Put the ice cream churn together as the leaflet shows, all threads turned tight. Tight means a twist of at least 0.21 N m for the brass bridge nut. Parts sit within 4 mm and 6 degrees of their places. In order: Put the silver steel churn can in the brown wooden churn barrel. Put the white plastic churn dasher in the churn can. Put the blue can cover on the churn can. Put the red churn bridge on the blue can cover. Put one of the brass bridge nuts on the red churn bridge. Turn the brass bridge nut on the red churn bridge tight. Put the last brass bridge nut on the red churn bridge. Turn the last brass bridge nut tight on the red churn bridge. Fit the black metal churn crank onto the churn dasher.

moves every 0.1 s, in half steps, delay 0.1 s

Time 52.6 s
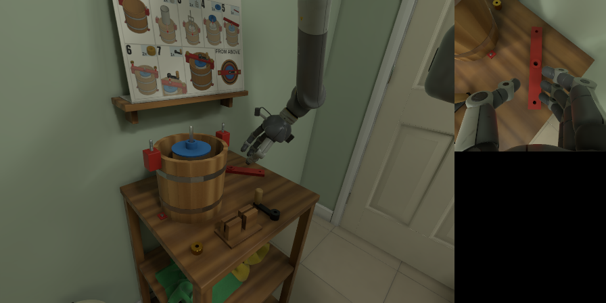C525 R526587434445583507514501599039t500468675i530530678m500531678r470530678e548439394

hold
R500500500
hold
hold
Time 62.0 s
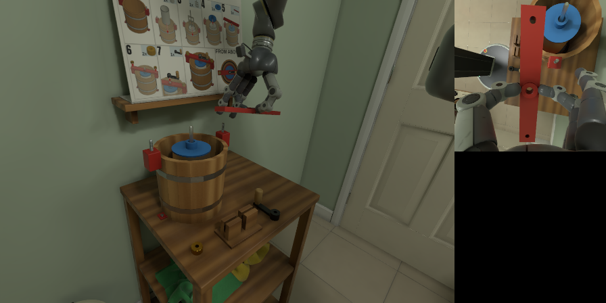C525 R518539408490592461425518563030t500471658i530595676m500525660r470596676e542405368

R475480468497424510500
R471482471499426512500
R469486471500426516500
R467488473502428516500
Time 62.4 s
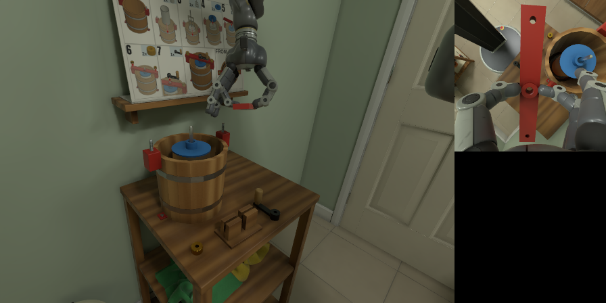C525 R513535401506591459401512511030t500471658i530595676m500525660r470596676e541404365

R464488477506428518500e492490475
R462490478506428518500e491486471
R462492478508430515500e494486475
R460492482510430515500e497486474
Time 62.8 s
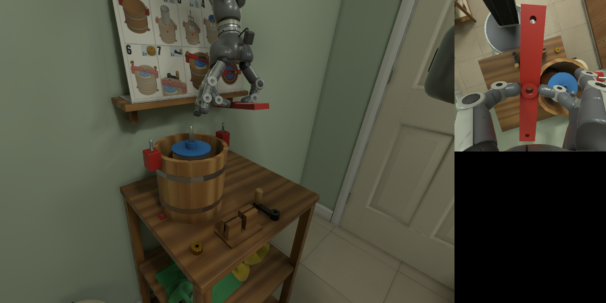C525 R505533395516594469413498450030t500471658i530595676m500525660r470596676e540401359

R460492484508428515500e497486474
R460492484507428513500
R458494486507428513500
R459494488505428512500
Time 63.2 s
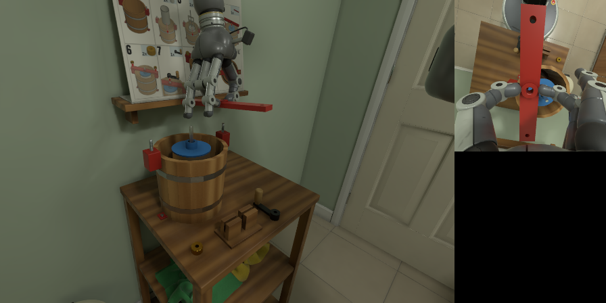C525 R497532392518597483448495415030t500471658i530595676m500525660r470596676e539399355

R463496492505428510500
R463500494505426508500
R463504494503426506500
R465508493500430504500e490508497
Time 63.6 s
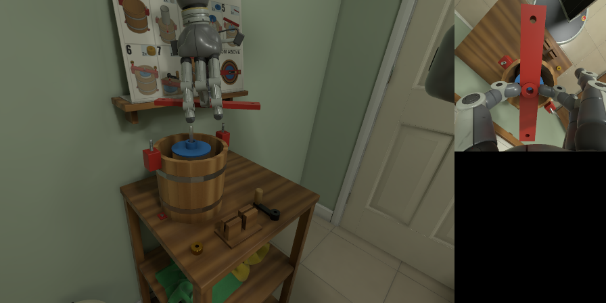C525 R488532390517598496503496400030t500471658i530595676m500525660r470596676e539398353

R469516495500434502500e488512497
R473522495500442502500e486516503
R478530496500454500500
R484534500500464500500
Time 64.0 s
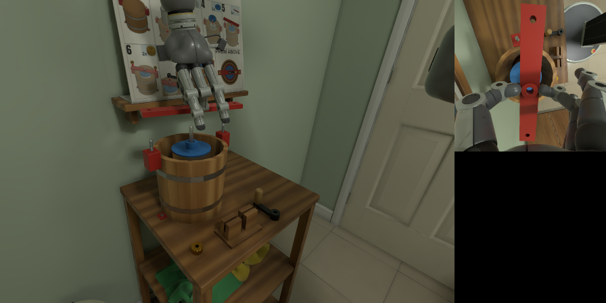C525 R481536389515599505551496414030t500471658i530595676m500525660r470596676e536401353

R490532499500478500500
R498524500500492500500
R500514498500498502500
hold
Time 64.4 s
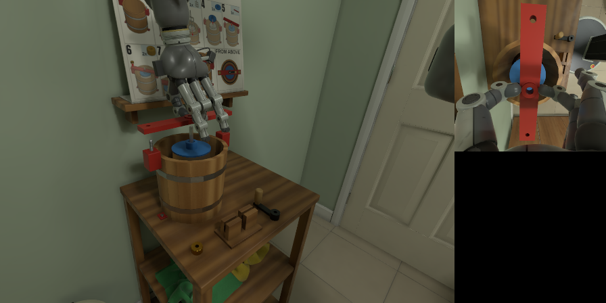C525 R479543389515599507566495425030t500471658i530595676m500525660r470596676e533406355

hold
hold
hold
R502502502
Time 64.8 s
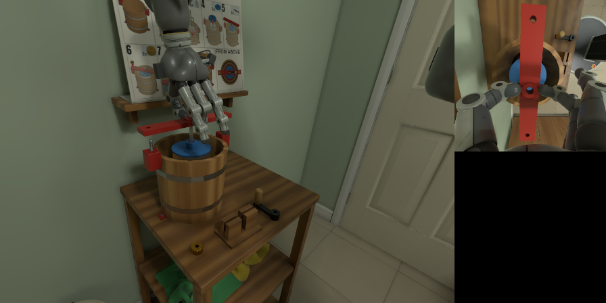C525 R479543389514599507566496425030t500471658i530595676m500525660r470596676e533406355

R502506502
R502510502498500500500
R502510502
R504510502
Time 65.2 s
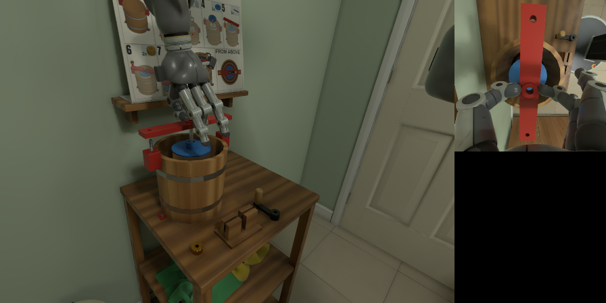C525 R479545389514599506566496425030t500471658i530595676m500525660r470596676e533407356

R502508500500500502500
R500508500
R500508500
R500510500
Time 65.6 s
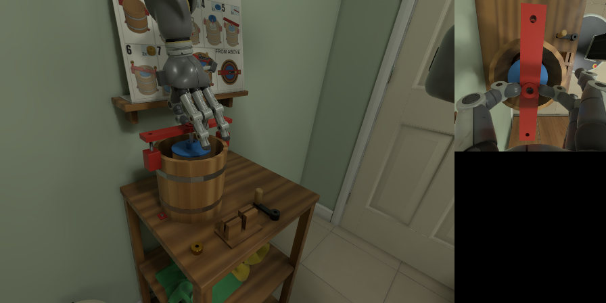C525 R479548389513599506566496425030t500471658i530595676m500525660r470596676e532408356

R500508500
R500508500
R502508500
R502510500
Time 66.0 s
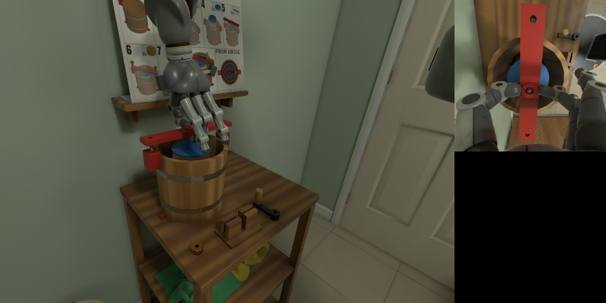C525 R479550389513599507566496425030t500471658i530595676m500525660r470596676e531409357

R500510498
R500508498
R500508500
R500508500
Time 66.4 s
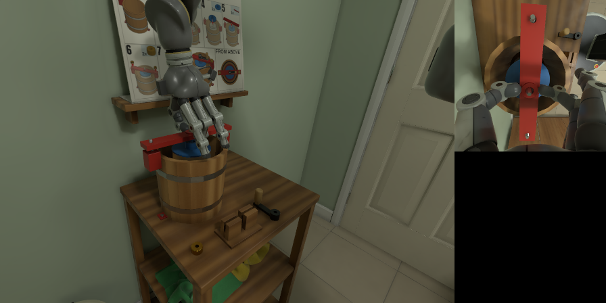C525 R479553389513599506566496425030t500471658i530595676m500525660r470596676e530411357

R500508500
R500510500
R500510500
hold
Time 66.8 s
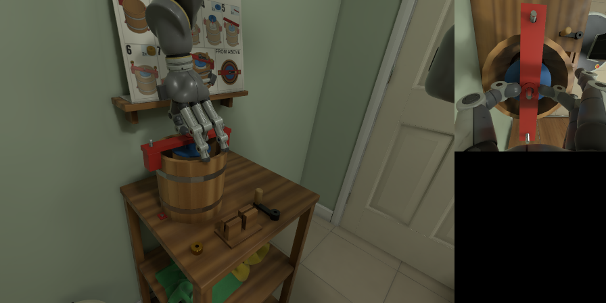C525 R479555389513599507566496425030t500471657i530595676m500525660r470596676e529413358

hold
R500498500
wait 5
R500502500t500504499m500492497
Rt500501500m500499500
Rt500499500m500501500
Rt500497500m500502500
Rt500496500m500503500
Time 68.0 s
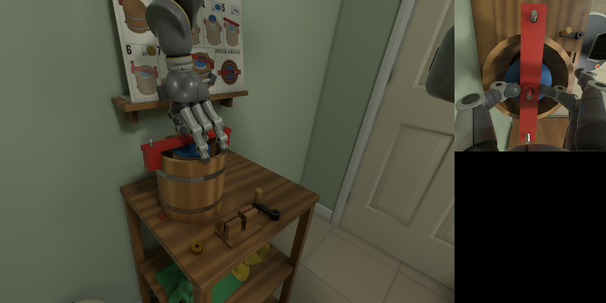C525 R479555389513599507566496425033t500470658i530595676m500527660r470596676e529413358

R502500500
hold
hold
Ri500514493m500502500r500513493
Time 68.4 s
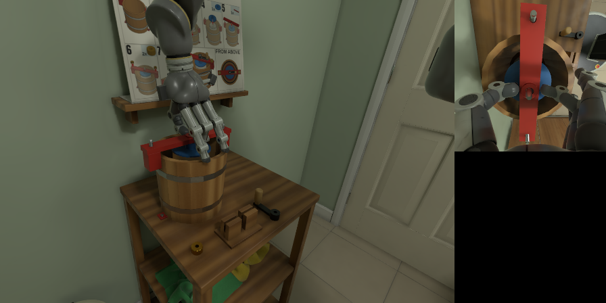C525 R479555389513599506566496425039t500467657i530595676m500529660r470596676e530413358

Ri500520489r500517490
R500492500t500497500i500522486m500505499r500516490
R500476500i500515489r500514490
R500460500t500501501i500510492m500499500r500513490
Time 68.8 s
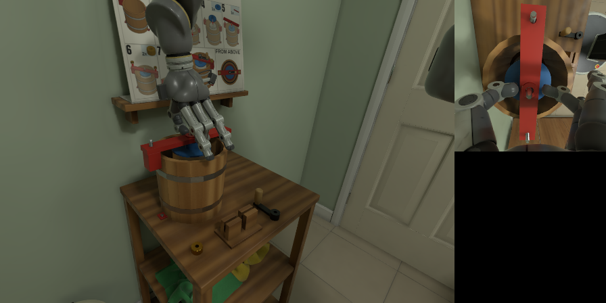C525 R479554389513599507566496425043t500466657i530616664m500532660r470613667e530412358

R500450500i500506495m500498500
R502448496t500502500i500504497
R501452488498496500500r500502498
R502462476496492500500
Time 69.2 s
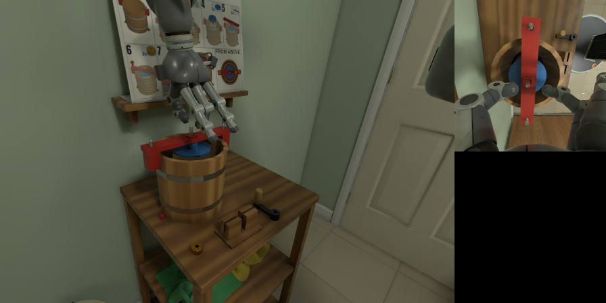C525 R479543388513599507567496426041t500467658i530624657m500532660r470623658e534406356

R502478460496488502500r500501499
R506498441494482505500e518480496
R513518424494476505500e514484501
R520534414495472507500e505490493
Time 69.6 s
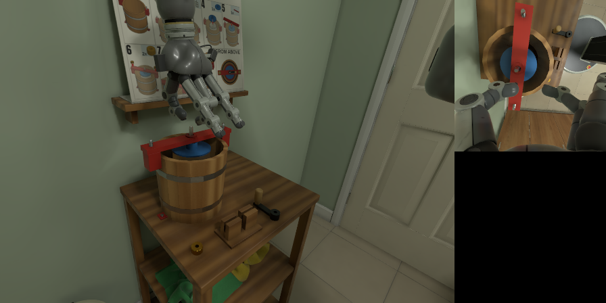C525 R480541375509600504577496436041t500467658i530625657m500532660r470624657e538399354

R523550407495470507500
R523560405499470506500
R519566408503474506500
R518574416507484505500
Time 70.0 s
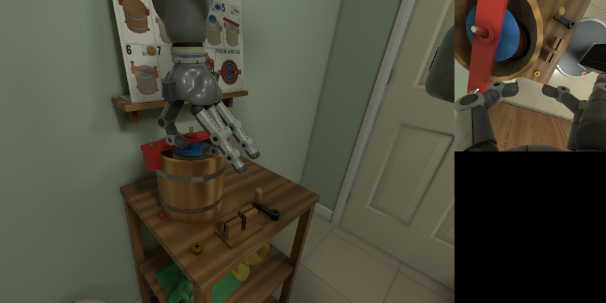C525 R485554355503600505589499455041t500467658i530625657m500531660r470624657e534400348

R513580426511500505500e441540435
R510588439512512503500e438554436
R508594457510522501500
R502594476504526500500
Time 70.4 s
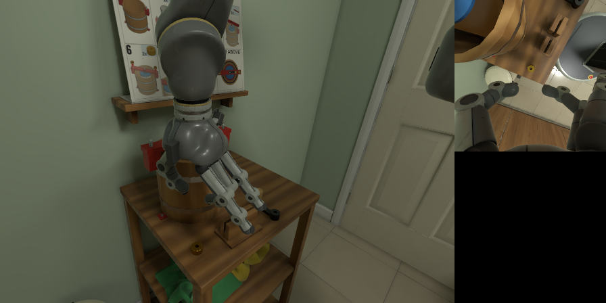C525 R487571342502599512587504451041t500467658i530625657m500531660r470624657e524408338

R496590498496526496500
R495584515489522495500
R496574520487514495500
R498560516490508497500
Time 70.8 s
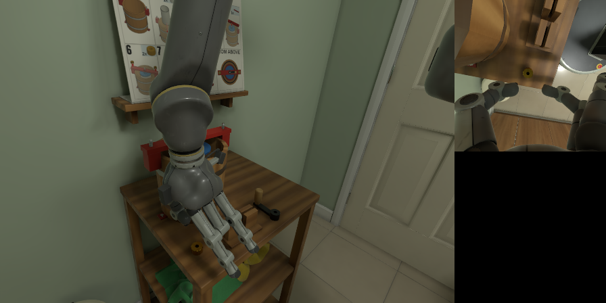C525 R487591342507599507577499436041t500467658i530625657m500531660r470624657e514426338

R501542510494504501500
R503526506
R500512502
hold
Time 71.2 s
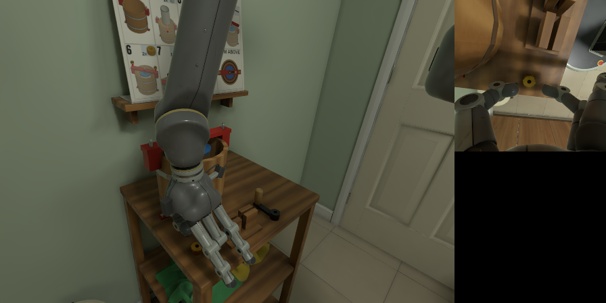C525 R487599344508600503575496434041t500467658i530625657m500531660r470624657e513437346

hold
hold
R502510502
R502522502
R502528502
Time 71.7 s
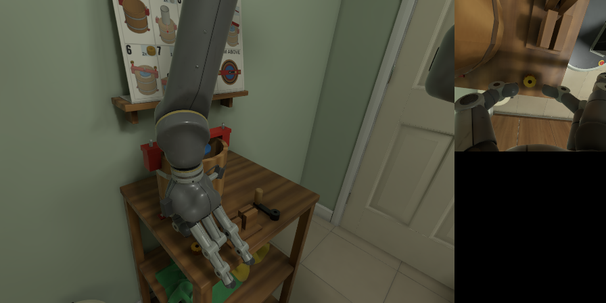C525 R487600344508600503575496434041t500467658i530625657m500531660r470624657e513437346

R502528500
R502522500
R502516500
R500508500
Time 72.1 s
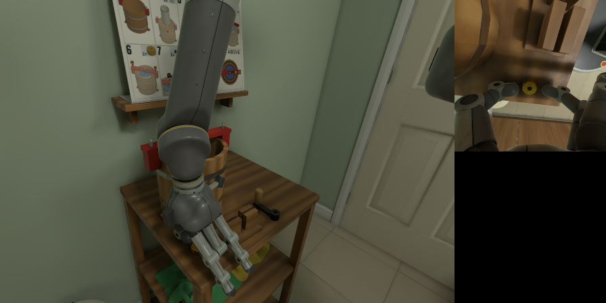C525 R487606344508600503575496434041t500467658i530625657m500531660r470624657e511443346

hold
hold
Rt500508500m500492500
Rt500512500m500488500
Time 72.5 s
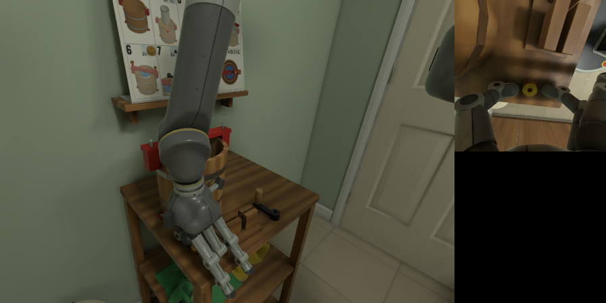C525 R487607344508600504575496434040t500467657i530625657m500531660r470624657e511444346

Rm500488500
Rt500508500m500489500
Rt500496500m500499499
Rt500498498i500497502m500495496r500495504
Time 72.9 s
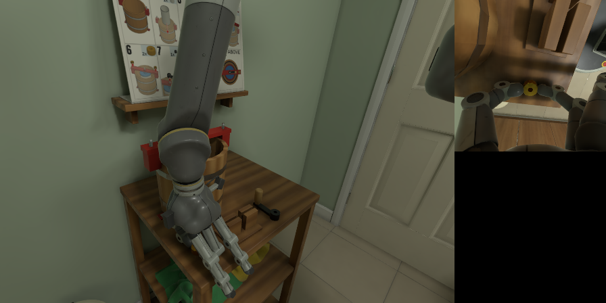C525 R487607344508600504575496434023t500476659i530625657m500522662r470624657e511443346

Rt500500497i500493506m500492494r500493506
Rt500502498i500493506m500493496r500492506
Rt500506499i500492506m500493498r500492506
Rt500506499i500492506r500492506
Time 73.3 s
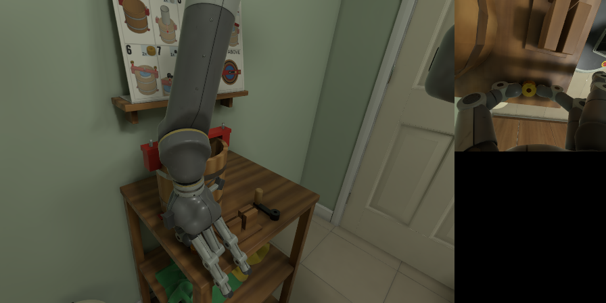C525 R487607344508600503575496434023t500473657i530618663m500520658r470617663e511444346

Ri500492506m500493498r500492505
Ri500492505m500492497r500492505
Ri500492505r500492505
R502494500r500492505
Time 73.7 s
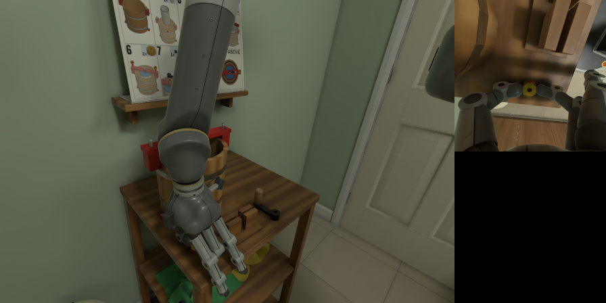C525 R487607344508600503575496434023t500475657i530607670m500521660r470607670e511444346

R502484500i500494503r500492505
R500472500r500493503
R500460498502502498500t500505498i500496502
R496444496510506497500i500495502r500497501
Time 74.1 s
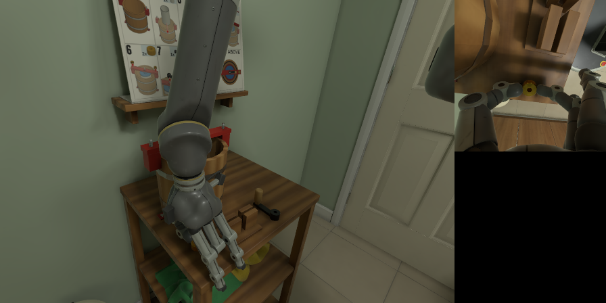C525 R487602344508600504575496434023t500475657i530601674m500521660r470597675e512441346

R495426490520510498500
R487410491524508496500
R476400504519504490500i500498501r500499501e515436448
R470396519511502487500e523442484
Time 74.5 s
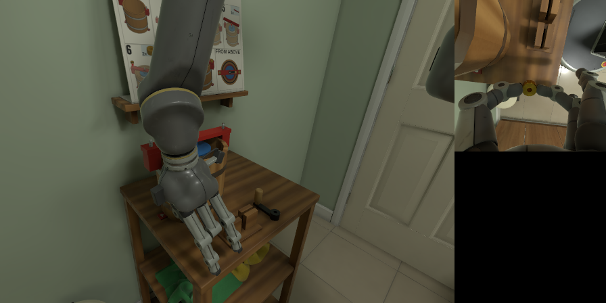C525 R485585343511598516571504430023t500475657i530596676m500521660r470596676e513427333

R464390524507504491500e530440503
R460388526506512497500e535440509
R459390534505520506500e537440510
R456400546499524510500e538448522
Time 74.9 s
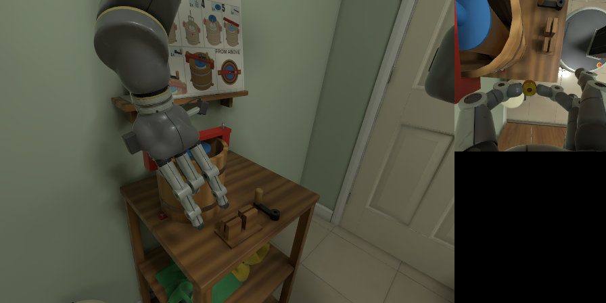C525 R477561349515597520567505426023t500475657i530595676m500521660r470595677e519413332

R450412561493524513500e536464543
R446432567487512509500
R446454566482492504500
R451478557482480502500
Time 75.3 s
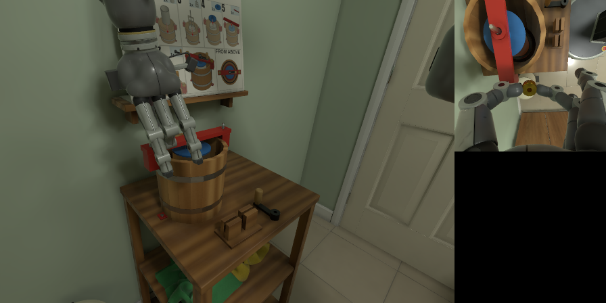C525 R466544361510599512558504418022t500475657i530595676m500521660r470595677e527405341

R460498544484478502500
R473514529488482501500
R485524515494490501500
R494520505
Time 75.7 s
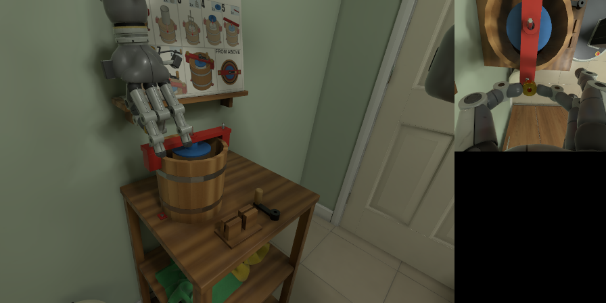C525 R458544370509600503569496428022t500475657i530595676m500521660r470595677e528412353

R498510500
hold
hold
hold
R502502500
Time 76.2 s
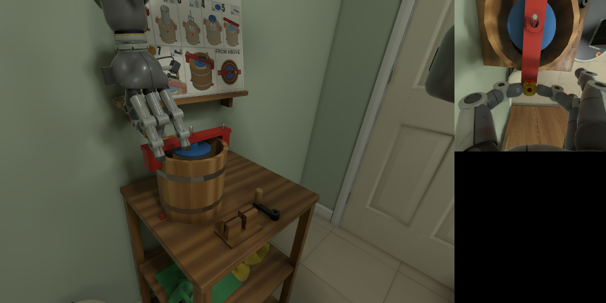C525 R458546370509600503569496428022t500475657i530595676m500521660r470595677e526414354

R502506500
R502510500
R500510500
R500508500
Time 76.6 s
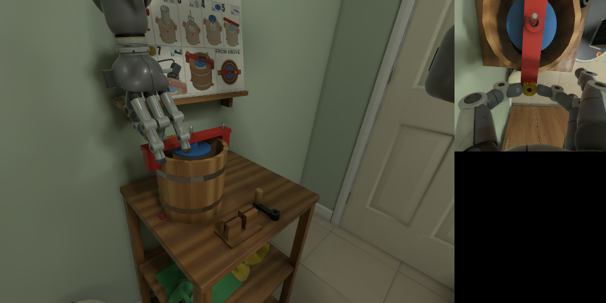C525 R458548370509600503569496428022t500475657i530595676m500521660r470595677e526415354

R500508500
R500508500
R500508500
R500508500
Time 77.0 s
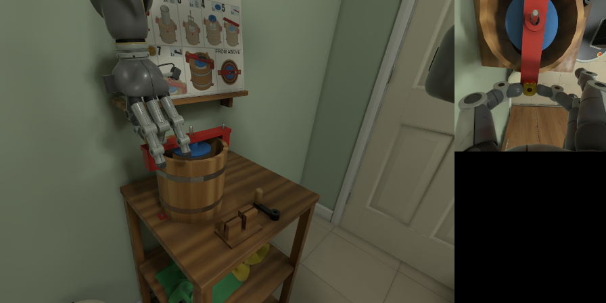C525 R458550370509600503569496428022t500475657i530595676m500521660r470595677e525416355

R502508500
hold
R502502500
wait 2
R500502500493522507500
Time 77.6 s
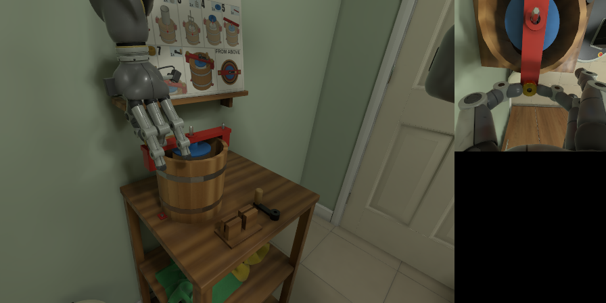C525 R458551370508600503569496428022t500475657i530595676m500521660r470595677e525417355

R500502502489548513500
R500500502493574511500
R500500502496594504500
R500502500500604500500e491490469
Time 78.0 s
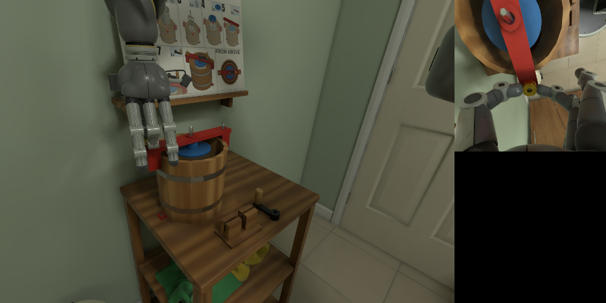C525 R457551370501600496524496403022t500475657i530595676m500521660r470595677e527415356

R500502500500606500500
R502502500500604500500
R502502500500604500500
R502502500500604500500e486492455
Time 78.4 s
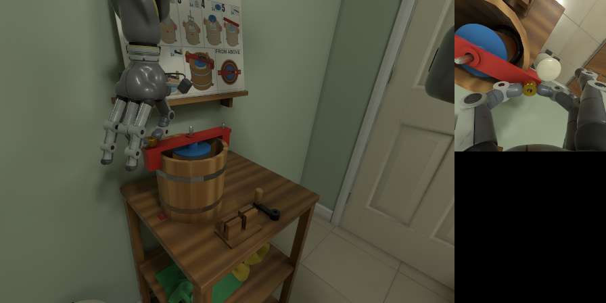C525 R457551370498600496455496411022t500475657i530595676m500521660r470595677e525413350

R502502500500604500500
R502502500500606500500
R502502500500604500500
R502502498500604500500
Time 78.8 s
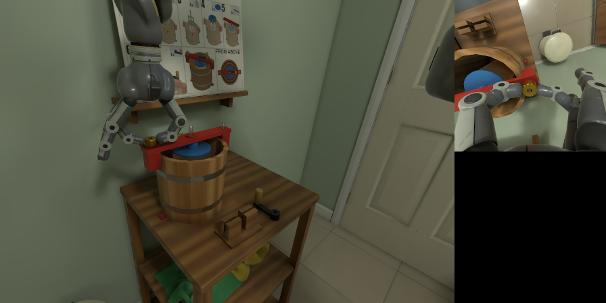C525 R457551370496600499405496471022t500475657i530595676m500521660r470595677e522412341

R502502498500604500500
R502502498502604500500e480512440
R500502498502604500500
R500502498500604500500
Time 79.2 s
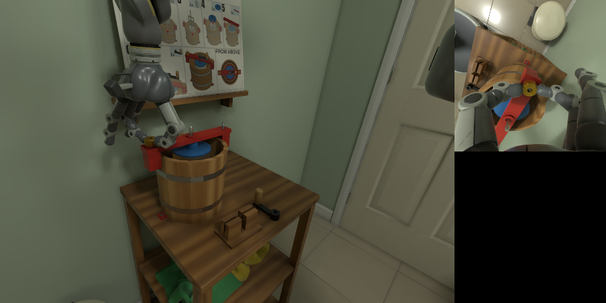C525 R457551371497600502412496548022t500475657i530595676m500521660r470595677e519413330

R500502498500604500500
R500502498502604500500e482528441
R500502498502600500500t500503499m500493497
R498502498500582500500t500501500m500497499
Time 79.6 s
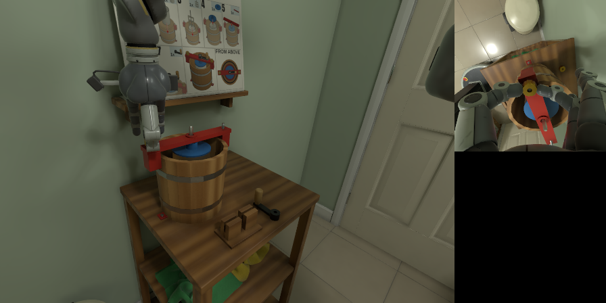C525 R458551371500600504483496598022t500475657i530595676m500521660r470595677e514420316

R498502498500554500500t500499500m500501500
R498502498500508500500t500498500m500502500
R498502498500464500500t500497500m500503500
R498502500500428500500t500495500m500504500e510480523
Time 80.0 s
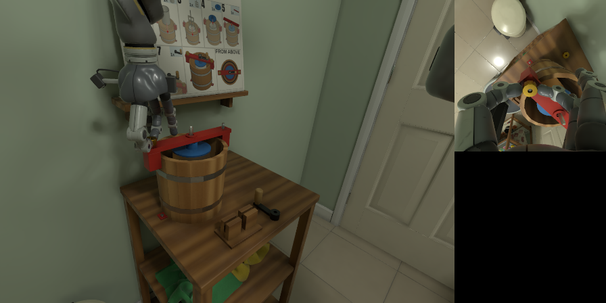C525 R458552370500600504498496600026t500473657i530595676m500523660r470595677e513422314

R500500500500404500500t500497501i500514492m500505500r500515492
R500498500500396500500i500519489r500517491
R500498500500396500500i500520488m500502500r500516490
R502500500500398500500i500516489r500513491
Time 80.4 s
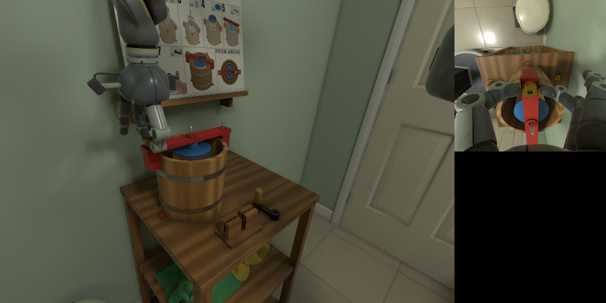C525 R457552370497600503425496566035t500470658i530613666m500528660r470611668e517415325

R502500500500398500500i500511492r500511491
R500498500498396500500i500507494r500509492e517488551
R500498500498396500500
R500500500500398500500i500502498r500505496
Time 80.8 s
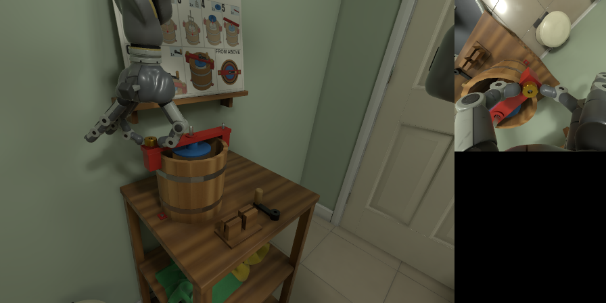C525 R457552370496600500400496502035t500470658i530623659m500528660r470618663e520413333

R500500500500398500500
R500500500500396500500r500505496
R500500500500398500500r500504496
R502502500498398498500e510508539
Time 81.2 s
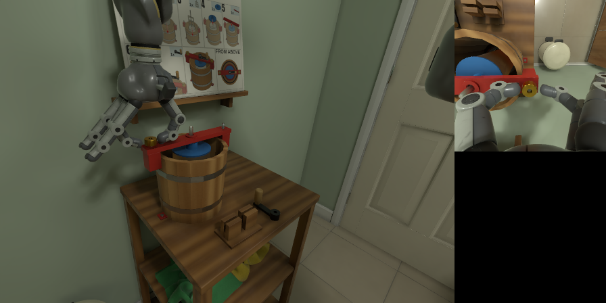C525 R457552370496600498429496429035t500470658i530622659m500528660r470623659e523412344

R502500500500398498500i500503497
R500500500500396500500
R500500500498396500500t500504500i500502498m500496500
R500500502498398500500t500505500m500495500
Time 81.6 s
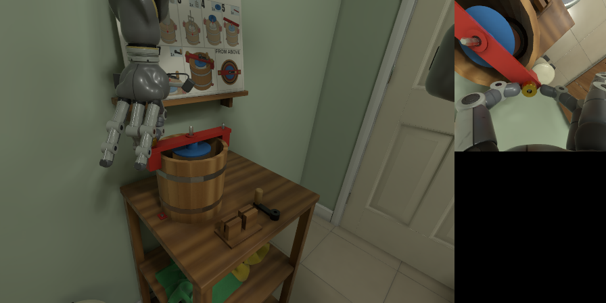C525 R458552370500600496502496400035t500470658i530622659m500528660r470625657e526414353

R500500500500402500500m500495500
R500500498500420500500t500503500m500495500
R500500500500442500500t500503500m500495500
R500500502500470500500t500499499m500498499r500499501
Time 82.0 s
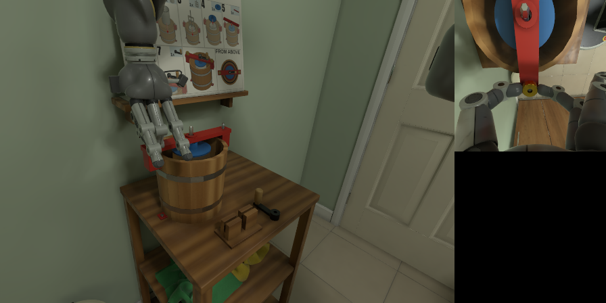C525 R458552370503600497564496423025t500474658i530621660m500522661r470625657e528416359

R500500500500492500500t500501498i500500499m500495497r500495505
Rt500503497i500496504m500492495r500493506
Ri500493506r500493506
R500500500500504500500t500505499i500493505m500491497r500492506
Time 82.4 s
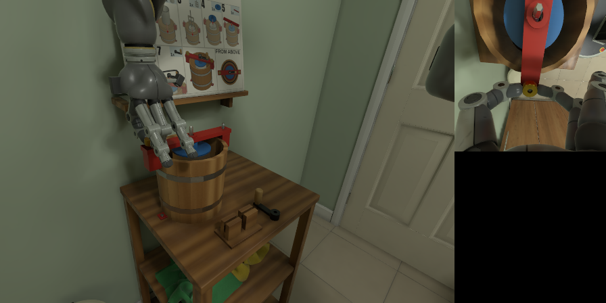C525 R458552370503600497570496429023t500475657i530618663m500521659r470619662e528417360

R500498500500522500500i500493505r500492506e497496488
R500498502500546500500i500493505r500492506
R500500500500574500500i500493504r500492505
R500500500500594500500i500495503r500492505
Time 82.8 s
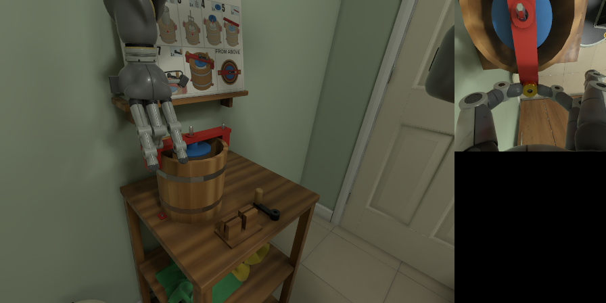C525 R457552370502600496550496413022t500475657i530609669m500521660r470610668e527416358

R502500500500602500500i500497502r500494504
R502500500500604500500i500496502r500494503
R502500500500604500500e488490461
R502500500500604500500
